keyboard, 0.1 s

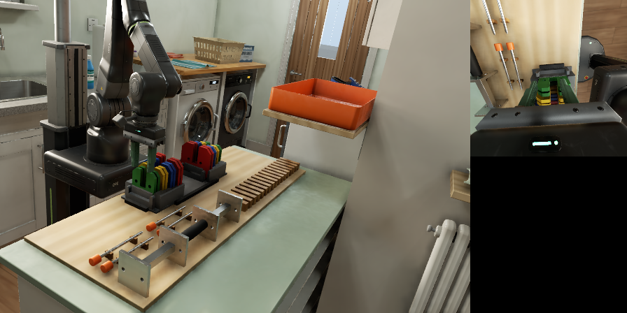R -204 424 975, 1 100 0, -88 1 48, 46. Base. Camera 573, 5 35 94, 99 -14 0

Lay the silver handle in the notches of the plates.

> d14 s19
